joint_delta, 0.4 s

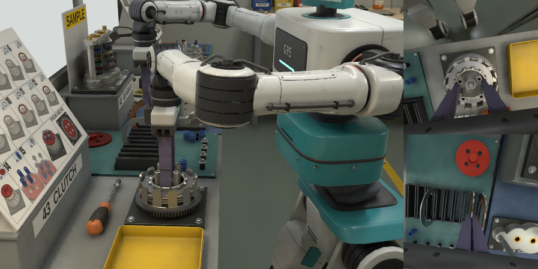R joints 103 67 -95 103 -85 97 -132, 436 -368 123, -1 -4 -100, -20 -98 4, 2. L joints 95 18 -93 100 -86 88 -110, 415 27 77, 1 0 -100, 20 98 0, 51. Torso joints 356. Base. Camera 484 970 549, -14 -92 -37, -99 15 0

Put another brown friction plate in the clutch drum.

R520494514492515529501498 L522500514495526516495500
